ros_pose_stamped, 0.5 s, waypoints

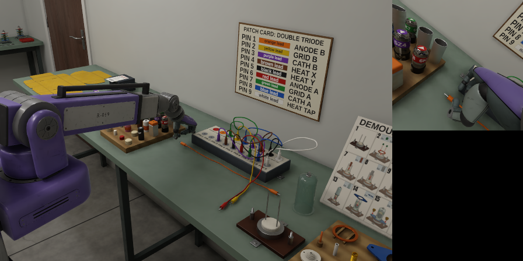R 703 73 41, 1 12 -99, 100 -5 0, 7, tips 18 29 104, 18 67 105, 6 36 87, -8 31 78, -18 32 70. Base. Camera -298 -804 708, 70 56 -43, 63 -78 1
pose: {position: {x: 0.7028, y: 0.0730, z: 0.0408}, orientation: {x: -0.725, y: -0.686, z: -0.045, w: 0.040}}
gripper: {position: 0.0073}
thumb: {thumb_x: 0.0178, thumb_y: 0.0292, thumb_z: 0.1038}
index: {index_x: 0.0176, index_y: 0.0669, index_z: 0.1053}
middle: {middle_x: 0.0064, middle_y: 0.0362, middle_z: 0.0870}
ring: {ring_x: -0.0083, ring_y: 0.0312, ring_z: 0.0783}
little: {little_x: -0.0181, little_y: 0.0319, little_z: 0.0700}
base: {forward: 0.0000, left: 0.0000, turn_left: 0.000}

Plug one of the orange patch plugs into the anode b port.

pose: {position: {x: 0.7027, y: 0.0765, z: -0.0038}, orientation: {x: -0.725, y: -0.686, z: -0.045, w: 0.041}}
gripper: {position: 0.0078}
thumb: {thumb_x: 0.0175, thumb_y: 0.0285, thumb_z: 0.1039}
index: {index_x: 0.0174, index_y: 0.0666, index_z: 0.1052}
middle: {middle_x: 0.0064, middle_y: 0.0361, middle_z: 0.0864}
ring: {ring_x: -0.0084, ring_y: 0.0312, ring_z: 0.0775}
little: {little_x: -0.0177, little_y: 0.0318, little_z: 0.0699}
